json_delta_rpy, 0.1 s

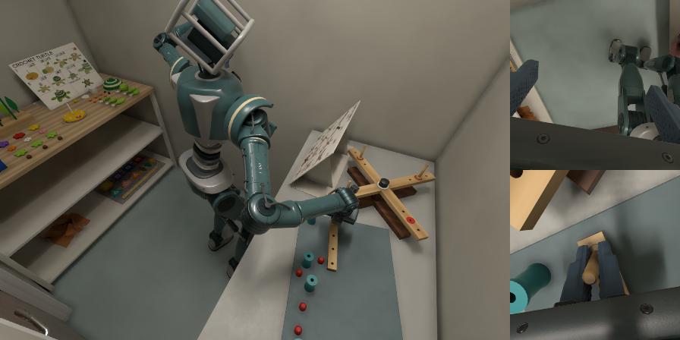R 210 -525 54, 28 15 -95, 44 -90 -1, 9. L 284 362 351, 1 0 -100, -1 -100 -1, 110. Base. Camera -358 -762 865, 43 56 -71, 79 -61 0

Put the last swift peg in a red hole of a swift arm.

{"right": {"position": {"x": -0.3, "y": 0.4, "z": 7.9}, "grip": 0.00}}
